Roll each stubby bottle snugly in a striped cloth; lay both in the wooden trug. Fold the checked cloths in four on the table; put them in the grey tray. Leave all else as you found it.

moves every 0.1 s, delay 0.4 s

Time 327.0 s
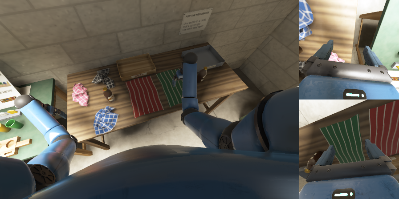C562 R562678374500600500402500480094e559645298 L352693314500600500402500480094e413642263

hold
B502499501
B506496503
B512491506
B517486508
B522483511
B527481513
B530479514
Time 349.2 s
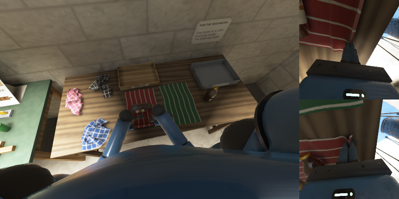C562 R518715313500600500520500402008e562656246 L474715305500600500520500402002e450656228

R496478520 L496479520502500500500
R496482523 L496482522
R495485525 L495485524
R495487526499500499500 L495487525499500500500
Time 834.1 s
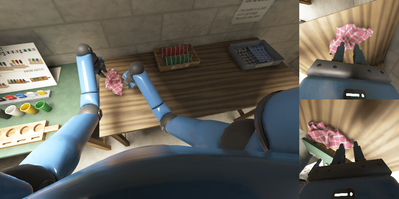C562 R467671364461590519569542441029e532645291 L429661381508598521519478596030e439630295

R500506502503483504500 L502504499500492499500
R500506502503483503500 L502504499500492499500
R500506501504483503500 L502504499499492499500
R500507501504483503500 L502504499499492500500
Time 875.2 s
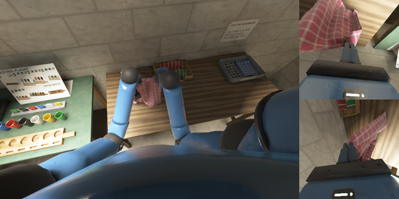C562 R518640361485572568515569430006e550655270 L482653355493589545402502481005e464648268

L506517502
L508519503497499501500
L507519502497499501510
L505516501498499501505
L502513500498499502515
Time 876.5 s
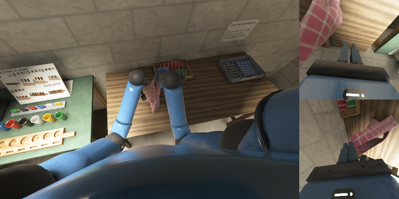C562 R519640361486572568515570430006e550655270 L488664356492591540402501480020e466648268

L483499485504503492500
L485504489506505493500
L488510492508509494500
L490514495509512495500
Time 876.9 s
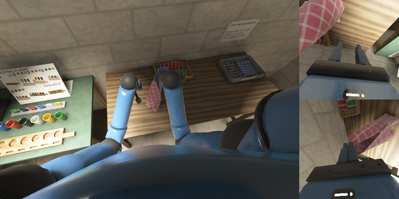C562 R519640361485572568515570430006e550655270 L482662351500590544403510480041e461651261

L491517496509513495500
L492517496510513495500
L492517495510513495500
L491517495510514495500
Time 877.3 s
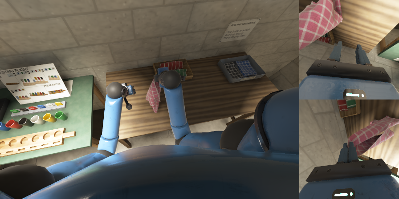C562 R519640361485572568515570430006e550655270 L475664346514585551403522490044e454655249

L491516496510514495500
L493516496510513496500
L497516498511512497500
L500517500511512499500
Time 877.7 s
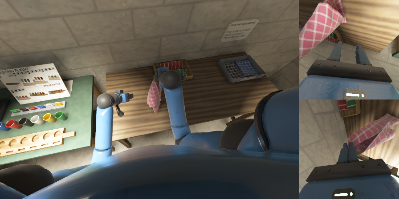C562 R519640361485572568515570430006e550655270 L471672344531575558405529514044e451657236

L502517502512513500500
L503517503512513501500
L503517504512512501500
L504517503513512501500
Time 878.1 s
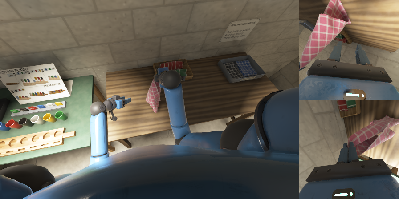C562 R519640361485572568515570430006e550655270 L469679343548563561412531537044e452657229

L504517503513512501500
L504517502512512501500
L504516502512511502500
L503515502511511502500
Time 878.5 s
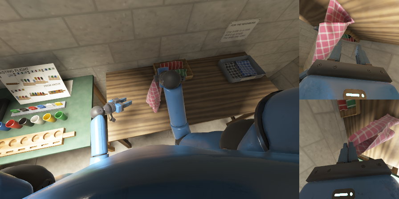C562 R519640361485572568515570430006e550655270 L470687344560552561422522558044e452657230

L502511501508508501500
L502507501505505500500
L501503500
L500501499501501500500
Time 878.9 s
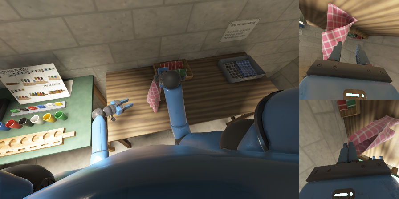C562 R519640361485572568515570430006e550655270 L471695345570542558433508574044e451657235

hold
hold
hold
hold
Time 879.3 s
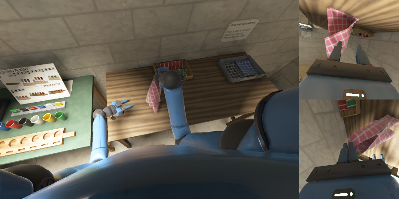C562 R519640361486572568515570430006e550655270 L472698346575537555440501580044e449656239

hold
hold
hold
R499500501500502500500 L500499500500499500500
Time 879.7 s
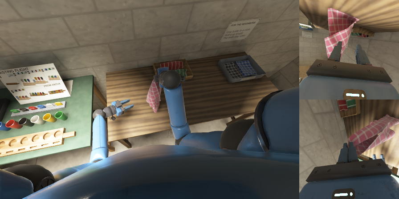C562 R519640361485572568515570430006e550655270 L472698346575537555441500580044e449656239

R498499504500504500500 L500499499500498500500
R496499508500507500500 L501498498500496500500
R494499511501510500500 L501497497500494500500
R492499513501512500500 L501496497501493500500
R492499514501514500500 L501496496501492500500
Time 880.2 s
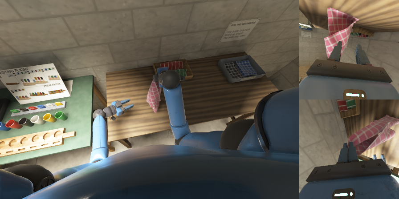C562 R519640361487572568513570429006e550655270 L472698346574537556440500580044e449656239

R492499515501515500500 L501496496501492499500
R492499515501515500500 L501496496501492499500
R491499515501514500500 L501495495500491499500
R491499515501514500500 L500495495500491499500
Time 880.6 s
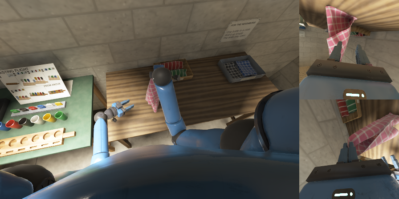C562 R516640367498571570502570429006e546654274 L473697345569536563433500574044e451657233

R492498514501515500500 L501496496501492499500
R492498513501514500500 L501496497501492500500
R492499512501514500500 L502496499501491500500
R492500510500515500500 L504497500501491499500
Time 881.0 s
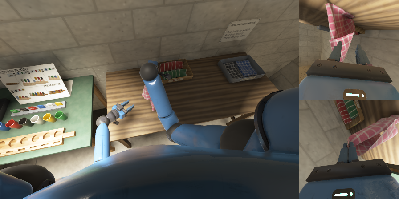C562 R512639373514570570486571431006e539650281 L473695343560535572423500564044e453656225

R492500509500515500500 L505498502501491499500
R492500508501514499500 L505498504501491500500
R492500507501514499500 L506498504500491500500
R492500507500514500500 L506498504500491500500
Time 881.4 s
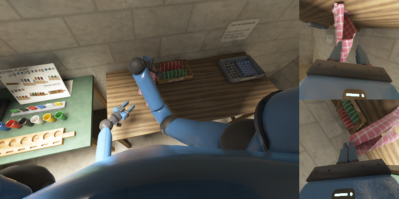C562 R509639379530569566471572437006e531646288 L474693342550534580415500553044e453655218

R492500507500514500500 L506498505501491500500
R492500507501514500500 L506498505501491500500
R493501505501512500500 L505498504500492500500
R494500504500510500500 L504498503500494499500
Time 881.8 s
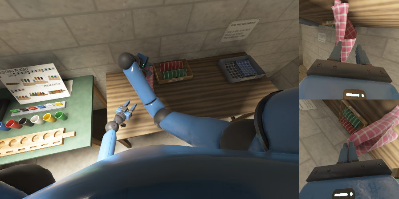C562 R505639383545568558458573446006e524640295 L476693343539533586409500541044e451655215

R495500504500509500500 L504499502501494499500
R495500504500509500500 L504499502500494500500
R494500504500509500500 L504499502500495500500
R494499504501509500500 L503499503501494500500
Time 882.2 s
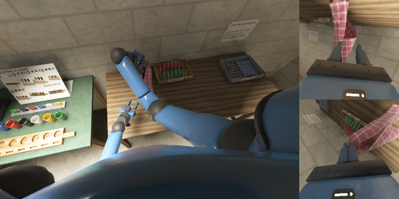C562 R502640385556568548449574456006e517632301 L479692345527533590404500529044e448655215

R494500504501509500500 L504499503500494500500
R494500504500510500500 L504498503500494500500
R495500503500508500500 L503498502501494499500
R497499502500506500500 L502498502501496499500
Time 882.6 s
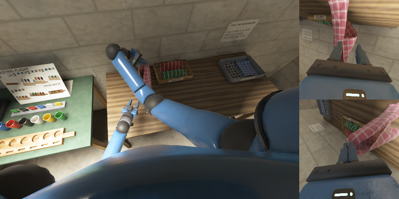C562 R499640388562567540443574464006e512625306 L480692346520532593402500521044e447655217

R499499501 L501499501500498500500
hold
hold
hold
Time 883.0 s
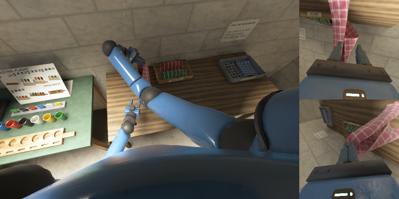C562 R497640389568567531439574472006e508617311 L482691348512531594401501513044e446655219

hold
R499500500
hold
hold
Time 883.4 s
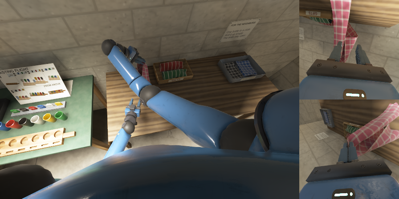C562 R497640389568567530439574473006e508615312 L482691348511531594401500511044e446656220

hold
hold
hold
hold
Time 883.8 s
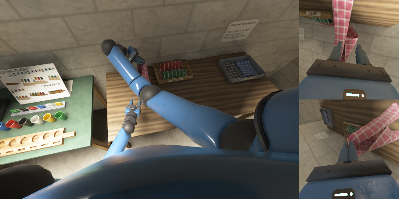C562 R497640389568567530439574473006e508615312 L482691348511531594401500511044e446656220

hold
hold
hold
hold
hold
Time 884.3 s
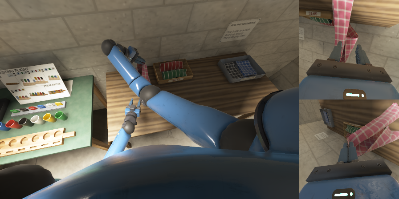C562 R496640389568567530439574473006e508615312 L482691348511531594401500511044e446656220

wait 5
L500499504500497500500
L501499509501494500500
L502499516501490500500
L502497522501486500500
L503496525501484500500
L504497525501483500500
L503498524501483500500
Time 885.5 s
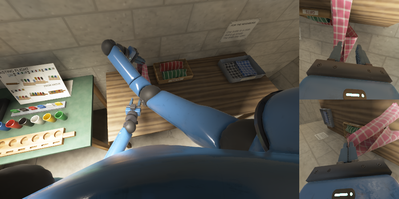C562 R497640389568567530439574473006e508615312 L482691350507531595400500507044e447656222

L502498523501485500500
L500499520501490500500
L499501518500494500500
L497503517
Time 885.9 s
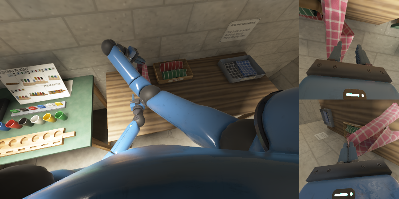C562 R496640389568567530439574473006e508615312 L483690360484529594401500483044e454656237

L496503516
L496504515
L498504514
L501502511
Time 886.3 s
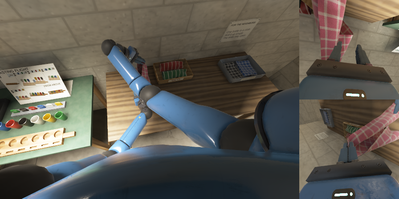C562 R496640389568567530439574473006e507615312 L483690370469527591406501467044e462654250

L505502507
L508501505
L510500503
L510499503
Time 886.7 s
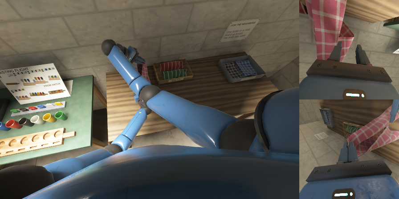C562 R497640389568567530439574473006e508615312 L482691377468528591406501467044e464652256

L509500503
L507500502
L505500501
hold
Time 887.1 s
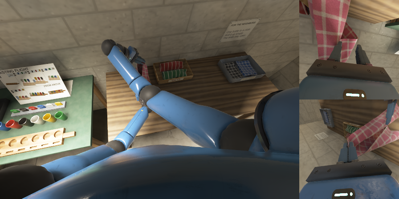C562 R496640389568567530439574473006e508615312 L485692380468528591406501467044e467651260

hold
hold
hold
hold
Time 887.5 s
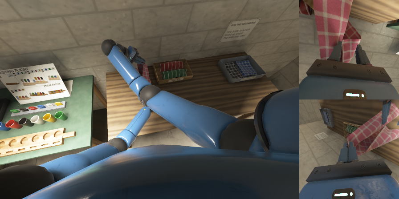C562 R496640389568567530439574473006e508615312 L488692381468528591406501467044e469650262

hold
hold
hold
L500499500
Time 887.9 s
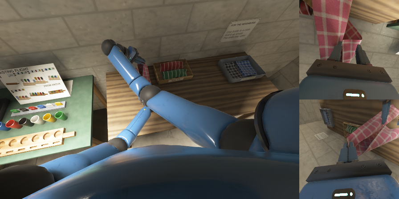C562 R496640389568567530439574473006e508615312 L488692381468528591406501467044e469650262

hold
hold
hold
hold
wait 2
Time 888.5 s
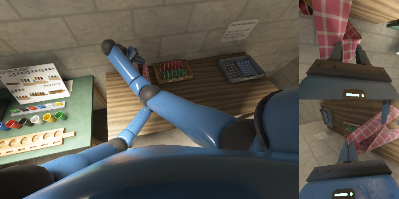C562 R496640389568567530439574473006e508615312 L488692381468528591406501467044e469650262

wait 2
L501500501500498500500
L502500502500496500500
L504499504500495500500
L504499506500494501500
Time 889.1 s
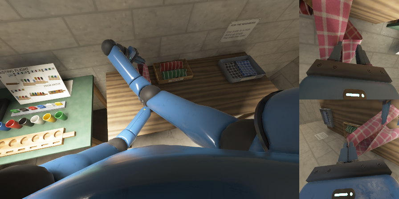C562 R496640389568567530439574473006e508615312 L488692381468528591406501467044e469650262

L502500507500494500500
L500501508500495500500
L498501508500495500500
L498500507500495500500
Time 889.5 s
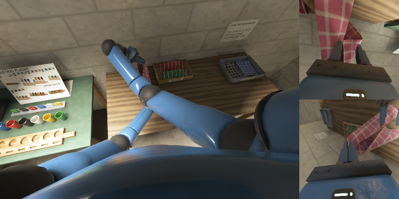C562 R496640389568567530439574473006e508615312 L489692382463528589408500461044e471648265

L499500506500496500500
L499500504
L500500502500499500500
hold
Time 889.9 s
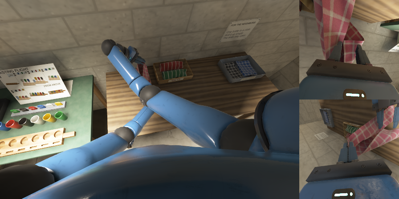C562 R496640389568567530439574473006e507615312 L489692386455527585411500453044e476643273

hold
hold
hold
hold
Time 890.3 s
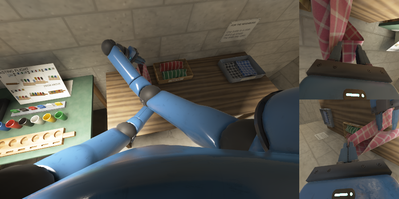C562 R496640389568567530439574473006e507615312 L489692387453527584413500451044e479639278

hold
hold
hold
hold
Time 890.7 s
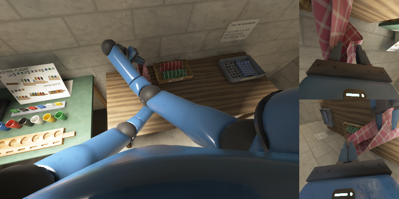C562 R496640389568567530439574473006e508615312 L489692387453527584413500451044e479639278

hold
hold
hold
hold
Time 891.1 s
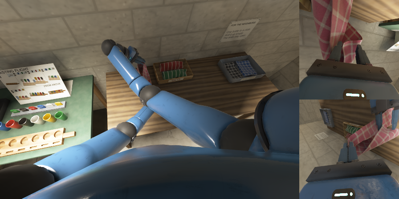C562 R496640389568567530439574473006e508615312 L489692387453527584413500451044e479639278

hold
hold
hold
hold
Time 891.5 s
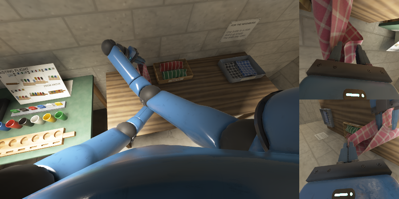C562 R496640389568567530439574473006e508615312 L489693387453527584413500451044e479639278

hold
hold
hold
hold
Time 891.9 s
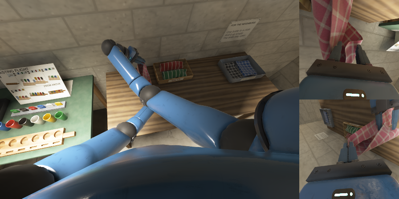C562 R496640389568567530439574473006e508615312 L489692387453527584413500451044e479639278

hold
hold
hold
hold
